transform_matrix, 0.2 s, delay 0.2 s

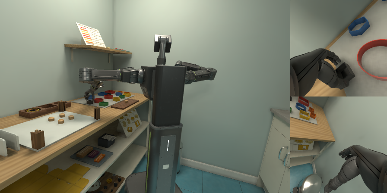R 406 -287 226, 0 0 -100, 100 0 0, 81, tips 13 -10 103, 18 89 104, 3 90 105, -11 90 102, -24 88 86. L 433 500 46, 0 1 -100, -65 -76 -1, 52, tips 13 -7 105, 20 -72 106, 5 -72 105, -8 -34 56, -18 -33 50. Base. Camera -1004 483 406, 92 -33 -22, -32 -95 6
right matrix: 0.000 1.000 -0.002 0.406 1.000 0.000 0.001 -0.287 0.001 -0.002 -1.000 0.226; gripper: 0.081; thumb: 0.013 -0.010 0.103; index: 0.018 0.089 0.104; middle: 0.003 0.090 0.105; ring: -0.011 0.090 0.102; little: -0.024 0.088 0.086
left matrix: 0.763 -0.646 0.004 0.433 -0.646 -0.763 0.008 0.500 -0.003 -0.009 -1.000 0.046; gripper: 0.052; thumb: 0.013 -0.007 0.105; index: 0.020 -0.072 0.106; middle: 0.005 -0.072 0.105; ring: -0.008 -0.034 0.056; little: -0.018 -0.033 0.050
base: 0.000 0.000 0.000

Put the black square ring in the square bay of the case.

left matrix: 0.762 -0.647 0.005 0.434 -0.647 -0.762 0.009 0.500 -0.002 -0.010 -1.000 0.038
